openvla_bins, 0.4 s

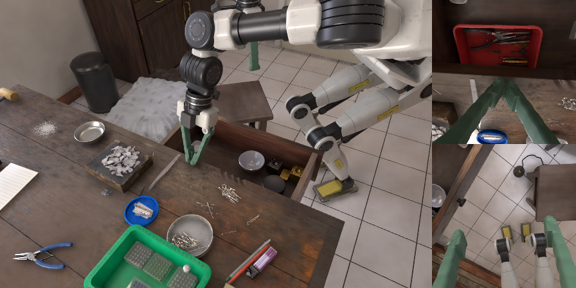R 99 -281 953, 5 69 72, -25 -69 68, 124. L -61 38 810, -11 83 54, 80 40 -45, 1. Camera 762, -5 -69 -72

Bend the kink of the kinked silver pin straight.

128 128 128 128 128 128 255 128 129 129 127 128 129 0
